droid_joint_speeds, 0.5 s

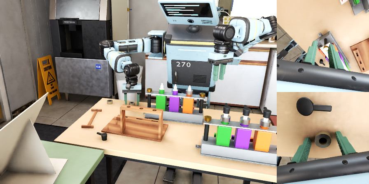R joints 117 66 -104 120 81 -76 -141, 425 -316 15, 0 0 -100, 29 -96 0, 61. L joints 150 25 -113 82 -61 86 93, 560 150 251, -1 0 -100, 68 -73 0, 27. Torso joints 383. Base. Camera 1717 79 576, -91 -25 -34, -27 96 0

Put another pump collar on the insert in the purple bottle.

[0.00, 0.00, 0.00, 0.00, 0.00, 0.00, 0.00, 0.70, 0.00, 0.00, 0.00, 0.00, 0.00, 0.00, 0.00, 0.76, 0.000, 0.000, 0.000, 0.000]
